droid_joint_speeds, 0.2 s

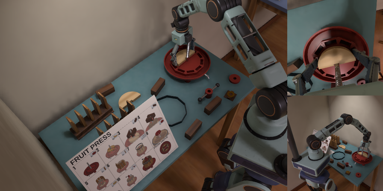R joints 34 62 -2 72 0 54 -18, 493 -340 844, -13 4 -99, -29 -96 0, 127. Torso joints 422. Base. Camera 132 596 1919, 33 -47 -82, -87 -49 -7

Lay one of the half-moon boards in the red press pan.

[0.00, 0.00, 0.00, 0.00, 0.00, 0.00, 0.00, 0.15, 0.000, 0.000, 0.000, 0.00]
